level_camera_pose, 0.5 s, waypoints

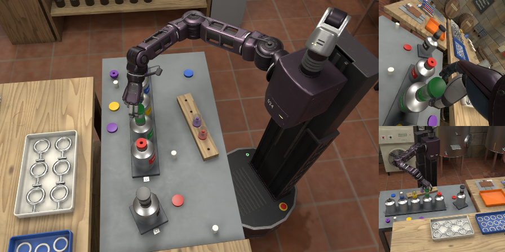R -162 1000 695, 0 100 0, -23 0 -97, 57, tips 13 4 105, 20 74 106, 5 74 105, -9 34 52, -18 33 48. Base. Camera 1250, 3 85 53, 100 -4 0
R460750424500600500477500403057t500500500i500500500m500500500r500500500l500500500 B500500500

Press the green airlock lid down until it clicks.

R457749415500600501477501403057t500501500m500500499r500500504l501500502
